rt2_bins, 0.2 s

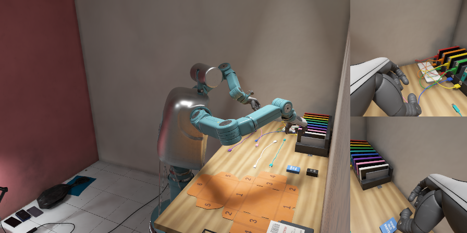R 562 -352 219, 1 38 -93, 100 -4 0, 11, tips 17 28 106, 18 66 108, 6 43 74. L 544 134 172, 54 -30 -79, -49 -87 -1, 14, tips 17 -26 106, 17 -67 108, 6 -43 74. Base. Camera -28 -1631 804, 1 94 -34, 100 -2 -5

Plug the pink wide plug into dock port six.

0 128 128 128 128 128 128 225 128 128 128 128 128 128 128 128 128 125 117 118 128 128 91 217 128 128 128 128 128 128 128 128 128 128 128 128
